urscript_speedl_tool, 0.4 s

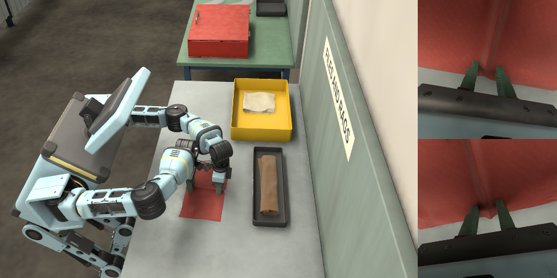R -105 1261 1165, 4 100 -1, -17 0 -98, 33. L 12 1262 1149, -4 100 1, 17 0 99, 33. Base. Camera 1276, -2 65 76, 100 3 0

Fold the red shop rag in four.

speedl(in_tool([0.000, -0.002, 0.000, -0.01, -0.02, 0.00]), a=5) # right
rq_move(197) # right
speedl(in_tool([0.000, 0.000, 0.000, 0.00, 0.01, 0.00]), a=5) # left
rq_move(197) # left
set_base([0.000, 0.000, 0.000])
